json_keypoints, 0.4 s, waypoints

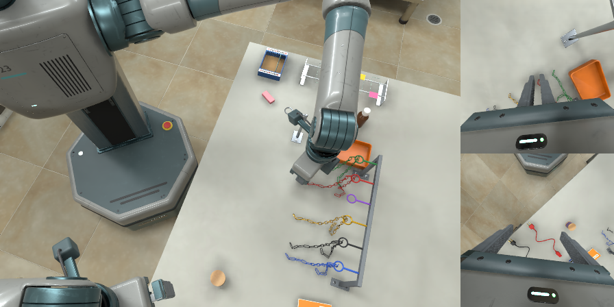R 640 63 177, 0 0 -100, 0 100 0, 128. L 488 511 26, 0 0 -100, -46 89 0, 15. Camera 678 240 797, -38 13 -92, 35 94 -1
{"right": {"points": [640.4, 63.6, 297.2, 640.0, -10.7, 177.3, 640.2, 137.3, 177.0]}, "left": {"points": [488.2, 511.3, 145.5, 480.1, 526.7, 25.5, 496.0, 495.8, 25.5]}}

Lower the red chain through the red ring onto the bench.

{"right": {"points": [640.2, 63.0, 297.4, 640.0, -11.1, 177.4, 640.2, 136.9, 177.3]}, "left": {"points": [484.3, 501.1, 225.5, 468.4, 533.7, 105.6, 501.3, 469.6, 105.5]}}
